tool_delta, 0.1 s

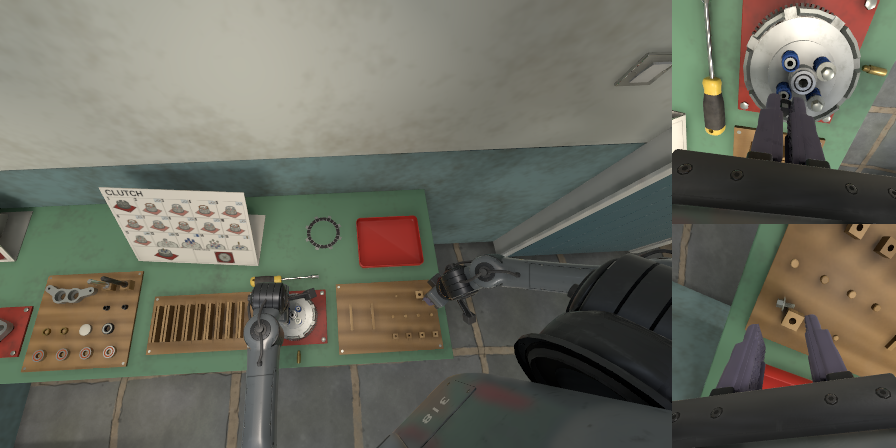R 298 940 133, 0 100 0, -77 0 -64, 40. L -149 907 92, 0 100 0, 5 0 -100, 10. Base. Head -39 69. Camera 1802, 0 93 36, 100 0 0

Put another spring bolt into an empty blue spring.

R500500500500500500500 L500500502500500500490 B500500500
